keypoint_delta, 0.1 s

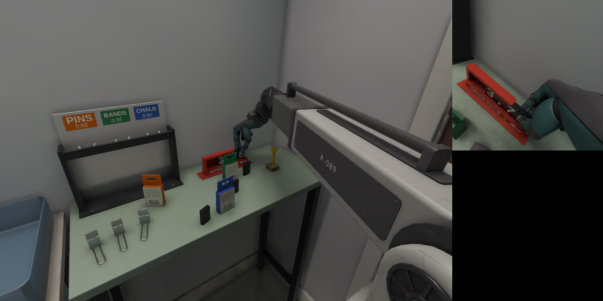R 54 357 766, -9 99 -14, -65 4 76, 6, tips 15 37 121, 24 59 122, 5 56 123, -8 29 64, -17 31 56. Base. Camera 424, 0 43 90, 100 1 0

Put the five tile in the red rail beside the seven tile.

R499500500496499505504499496t501513496i499496499m500490495r500500499l500500501
